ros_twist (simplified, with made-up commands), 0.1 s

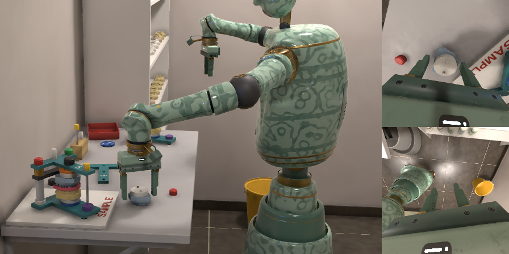R 417 -354 1041, -1 1 -100, 49 -87 -1, 40. L 394 651 879, 0 0 -100, 81 59 -1, 74. Base. Camera -66 2020 1486, 22 -94 -28, -97 -24 3

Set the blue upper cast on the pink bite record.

right_twist: {linear: {x: 0.000, y: 0.000, z: 0.000}, angular: {x: 0.00, y: 0.00, z: 0.00}}
right_gripper: {position: 0.040}
left_twist: {linear: {x: 0.004, y: 0.000, z: -0.006}, angular: {x: 0.00, y: 0.00, z: 0.00}}
left_gripper: {position: 0.034}
cmd_vel: {linear: {x: 0.000, y: 0.000}, angular: {z: 0.00}}
